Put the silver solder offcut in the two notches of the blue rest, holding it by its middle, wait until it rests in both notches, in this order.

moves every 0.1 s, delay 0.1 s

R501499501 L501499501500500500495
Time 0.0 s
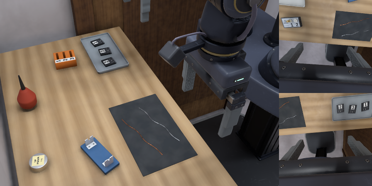C543 R500599438500600500458500591110e542518500 L533597343500600500458500591110e605520370

L500501504500502500500
L498505508500504500485
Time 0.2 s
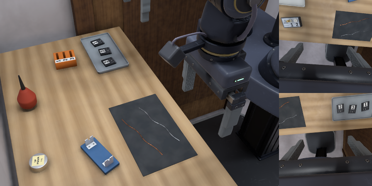C543 R500599438500600500458500591110e542518500 L533597343500600500458500591110e605520370

L495510515500508500500
L493515522500512500486
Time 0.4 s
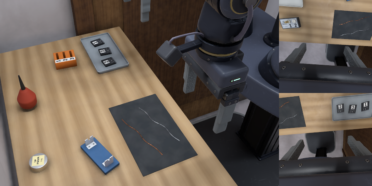C543 R500599438500600500458500591110e542518500 L532599345500600500461500592095e604520370

L491519528500516500500
L490522532500518500487
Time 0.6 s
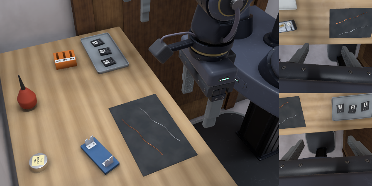C543 R500599438500600500458500591110e542518500 L530602350500600500471500596081e603520370

L489523533500519501500
L489524534500519501486
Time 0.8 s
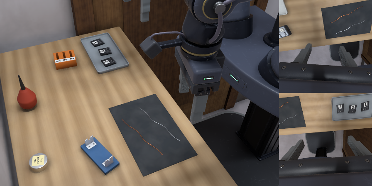C543 R500599438500600500458500591110e542518500 L528607357500600500484500599068e601521370

L489524533500519500500
L489525532500519500486
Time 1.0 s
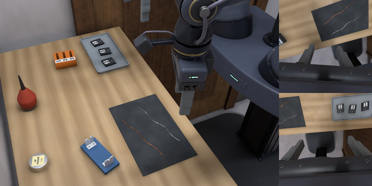C543 R500599438500600500458500591110e542518500 L525612364500600500498500600055e598521370

L490527530500519500500
L491529528500519500491
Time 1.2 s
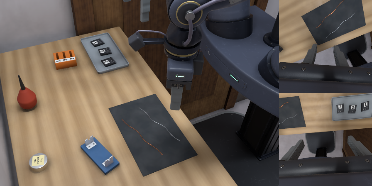C543 R499599438500600500458500591110e542518500 L523618370500600500512500599041e593523370

L491531527500519501500
L492533524500519501500
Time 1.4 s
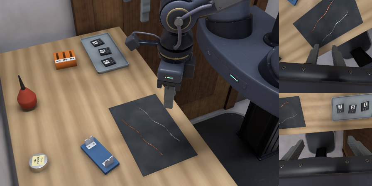C543 R500599438500600500458500591110e542518500 L521624376501600500526500597032e588524370

L494533519500518501500
L496533514500516500500
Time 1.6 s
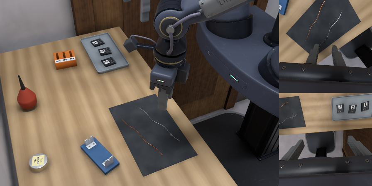C543 R499599438500600500458500591110e542518500 L518633381500600500542500591032e581528370

R501500500 L498527508500513500500
L500519503500509500500
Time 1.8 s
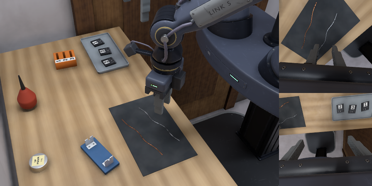C543 R499599438500600500458500591110e542518500 L518639383500600500549500587032e578530369

L501511501500505501500
hold
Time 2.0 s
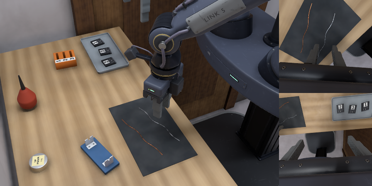C543 R499599438500600500458500591110e542518500 L518642383500600500554500584032e575532369

hold
L501499500500500500500
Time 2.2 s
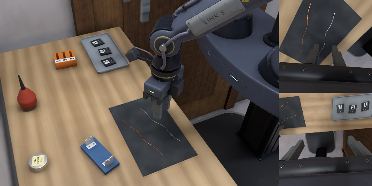C543 R500599438500600500458500591110e542518500 L518643383500600500555500584032e575532369

hold
L500500500500500500495
L500505500
L501512499500500500486
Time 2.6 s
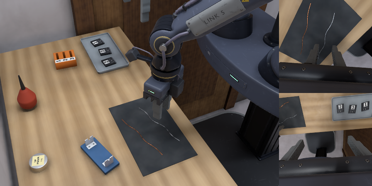C543 R500599438500600500458500591110e542518500 L518643383500600500555500584032e574532369

L501519499
L501521499501500500491
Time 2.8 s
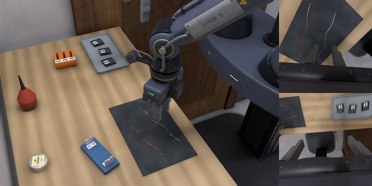C543 R500599438500600500458500591110e542518500 L518645383500600500555500584025e573533369

L501517499
L501513499500500500493
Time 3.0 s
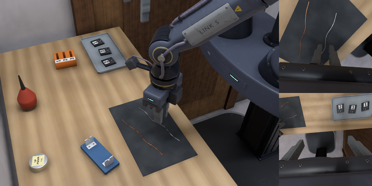C543 R499599438500600500458500591110e542518500 L518650383500600500555500584016e571535368

L500508501
L501507501
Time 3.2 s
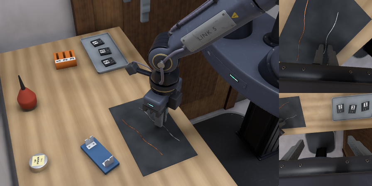C543 R499599438500600500458500591110e542518500 L518653383500600501555500584008e569537368

hold
hold
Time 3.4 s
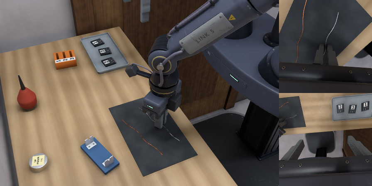C543 R499599438500600500458500591110e542518500 L518654383500600500555500584008e568538368

L501500500500500500497
hold
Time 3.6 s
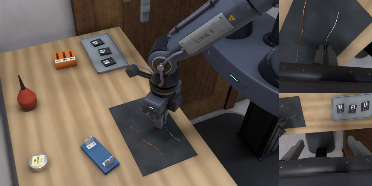C543 R500599438500600500458500591110e542518500 L518654383500600500555500584008e568538368

hold
hold
L501494500
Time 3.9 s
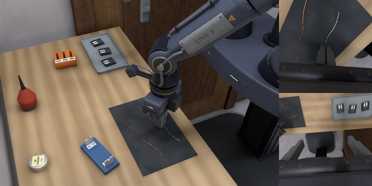C543 R500599438500600500458500591110e542518500 L518654383500600500555500584001e568538368

L501487500
L500478501
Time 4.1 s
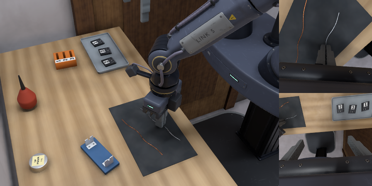C543 R499600438500600500458500591110e542518500 L518653383500600500555500584001e568537368

L501474501
L501476500
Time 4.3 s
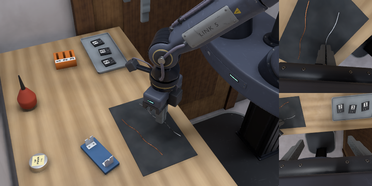C543 R500599438500600500458500591110e542518500 L518647383500600500555500584001e573534368

L501482500
L500490501
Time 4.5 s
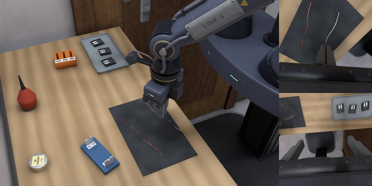C543 R500599438500600500458500591110e542518500 L518643383500600500555500584001e575532368

hold
hold
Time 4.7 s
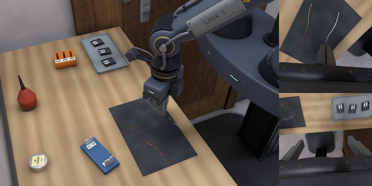C543 R500599438500600500458500591110e542518500 L518642383500600500555500584001e575532368

hold
L495498496
L489496491
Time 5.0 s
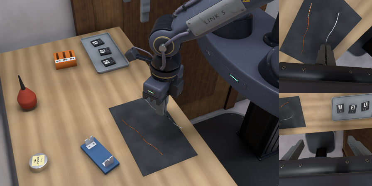C543 R500599438500600500458500591110e542518500 L517642383500600500555500583001e575532368

L479494484
L472494479
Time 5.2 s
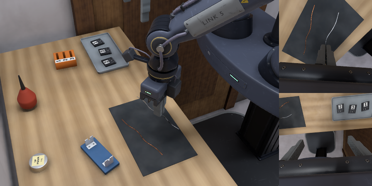C543 R500599438500600500458500591110e542518500 L514641380500600500555500584001e573534367

L465495475
L460497472
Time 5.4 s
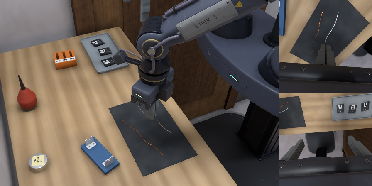C543 R500599438500600500458500591110e542518500 L509640377500600500555500583001e572535367

L458500471
L459504471
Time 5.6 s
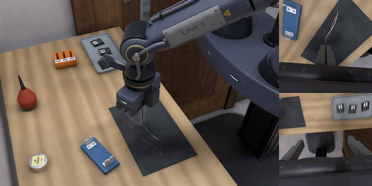C543 R499599438500600500458500591110e542518500 L501640371500600501555499584001e568540365

L463506473499499501500
L468507477
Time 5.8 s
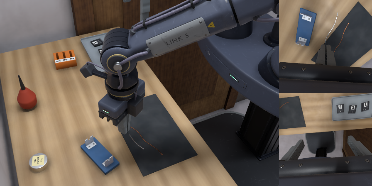C543 R499599438500600500458500591110e542518500 L492640364501600501555499583001e562546364

L476506484
L484505489
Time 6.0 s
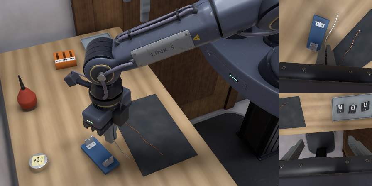C543 R499599438500600500458500591110e542518500 L485642359500600500554500584001e557552364

L493503494
L498501498
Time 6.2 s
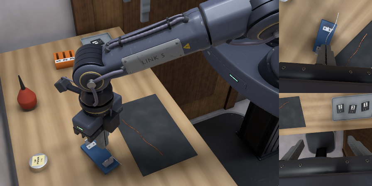C543 R499599438500600500458500591110e542518500 L481643356500600500554500584001e555556364

hold
hold
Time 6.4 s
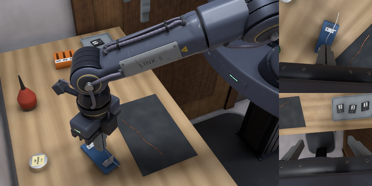C543 R500599438500600500458500591110e542518500 L481644356500600500554500584001e554557364

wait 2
L501498501
L502498501
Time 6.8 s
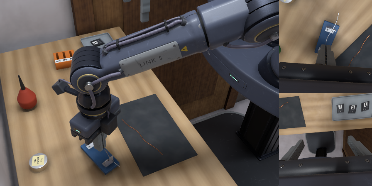C543 R500599438500600500458500591110e542518500 L481644356500600500554500584001e554557364

hold
hold
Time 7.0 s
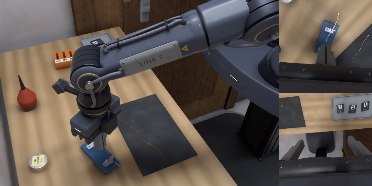C543 R500599438500600500458500591110e542518500 L481643356500600500554500584001e554557364

hold
L500502500
L499505500501501500500
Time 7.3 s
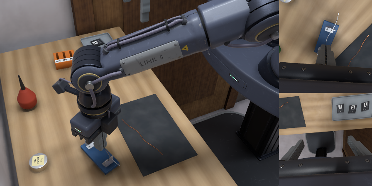C543 R500599438500600500458500591110e542518500 L481643356500600500554500584001e554557364

L499507500
L500507500
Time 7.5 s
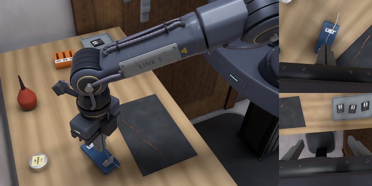C543 R500599438500600500458500591110e542518500 L480645356500600501555500584001e554558364

L501506501
L501506501
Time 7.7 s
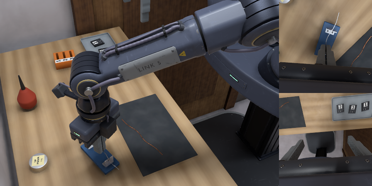C543 R499599438500600500458500591110e542518500 L480646356500600501555499583001e553559363

hold
hold
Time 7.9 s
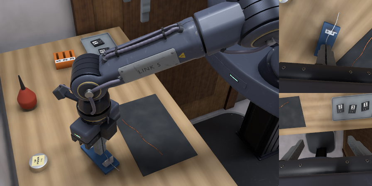C543 R500599438500600500458500591110e542518500 L480648356500600501555499583001e553559363

L501499500
hold
L501499500500500500534
hold
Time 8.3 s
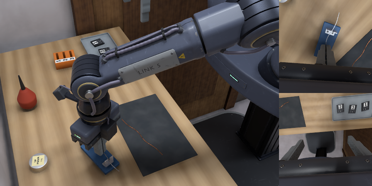C543 R500599438500600500458500591110e542518500 L480648356500600501555500583001e553559363

hold
hold
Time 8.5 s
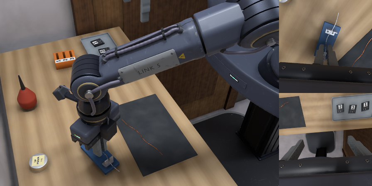C543 R500599438500600500458500591110e542518500 L480648356500600501555499584016e553559363

hold
hold
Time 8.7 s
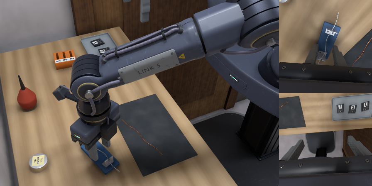C543 R500599438500600500458500591110e542518500 L480648356500600501555499583035e553560363

L501498501
L501492501
L501484501
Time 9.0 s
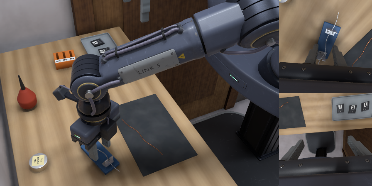C543 R500599438500600500458500591110e542518500 L480648356500600501555499584035e553559363

L503473501
L506465502
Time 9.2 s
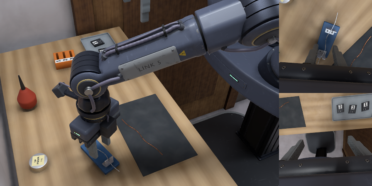C543 R499599438500600500458500591110e542518500 L480645356500600501555499584035e554558364

L511463503
L514464505
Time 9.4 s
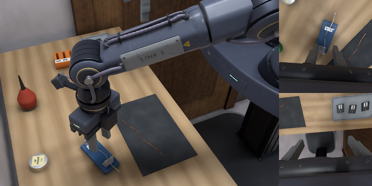C543 R499599438500600500458500591110e542518500 L481638356500600501555500584035e556554364

L513472505
L509480504
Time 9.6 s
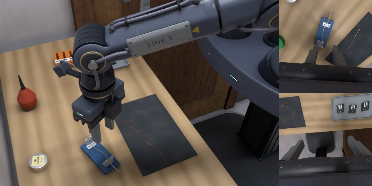C543 R500599438500600500458500591110e542518500 L484630357500600501555500584035e559549364

L505490502
hold
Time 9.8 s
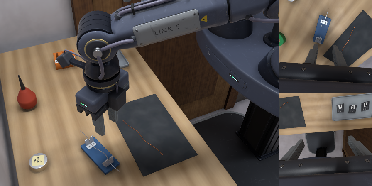C543 R500599438500600500458500591110e542518500 L486626358500600501555500583035e562546365

hold
hold
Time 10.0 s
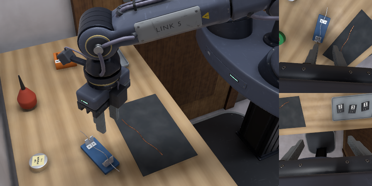C543 R499599438500600500458500591110e542518500 L486625358500600501555500583035e562546365

hold
hold
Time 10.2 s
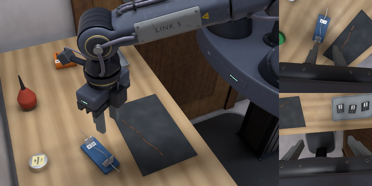C543 R499599438500600500458500591110e542518500 L486625358500600501555499583035e562546365

hold
hold
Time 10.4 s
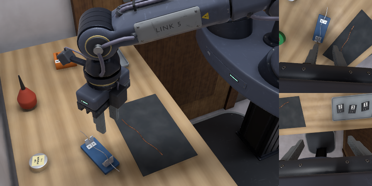C543 R500599438500600500458500591110e542518500 L486625358500600501555499583035e562546365

hold
hold
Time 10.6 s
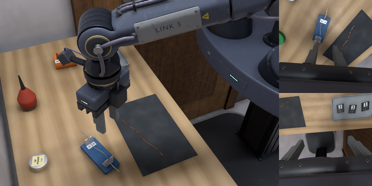C543 R500599438500600500458500591110e542518500 L486625358500600501555499583035e562546365

hold
hold
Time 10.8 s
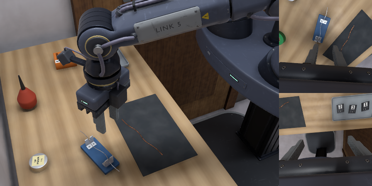C543 R500599438500600500458500591110e542518500 L486625358500600501555499584035e562546365

hold
hold
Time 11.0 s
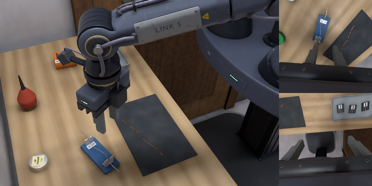C543 R500599438500600500458500591110e542518500 L486625358500600501555499583035e562546365

hold
hold
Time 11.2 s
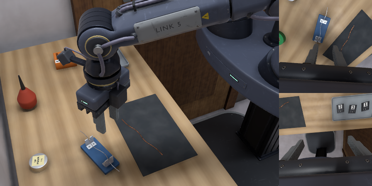C543 R500599438500600500458500591110e542518500 L486625358500600501555499583035e562546365

hold
hold
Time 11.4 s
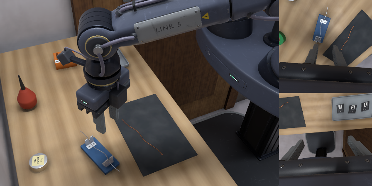C543 R500599438500600500458500591110e542518500 L486625358500600501555499583035e562546365

hold
hold
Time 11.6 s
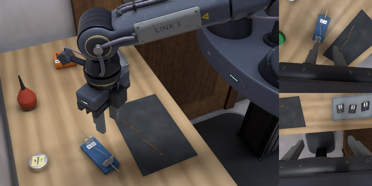C543 R500599438500600500458500591110e542518500 L486625358500600501555499584035e562546365

hold
hold
